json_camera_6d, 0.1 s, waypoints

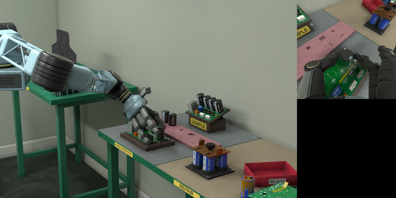R 42 120 2049, 73 68 -5, -31 26 -92, 41, tips 0 -33 175, 30 100 174, 0 32 178, -30 100 174. Base. Camera 748, 0 -96 -27
{"arm": {"position": [0.042, 0.120, 2.049], "rotation": [0.611, -0.684, -0.399, -0.310, 0.257, -0.915], "gripper": 0.041, "thumb": [0.000, -0.033, 0.175], "index": [0.030, 0.100, 0.174], "middle": [0.000, 0.032, 0.178], "ring": [-0.030, 0.100, 0.174]}, "base": [0.000, 0.000, 0.000]}

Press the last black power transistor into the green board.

{"arm": {"position": [0.043, 0.120, 2.049], "rotation": [0.616, -0.682, -0.394, -0.296, 0.263, -0.918], "gripper": 0.042, "thumb": [0.000, -0.033, 0.175], "index": [0.030, 0.118, 0.162], "middle": [0.000, 0.032, 0.178], "ring": [-0.030, 0.119, 0.162]}, "base": [0.000, 0.000, 0.001]}
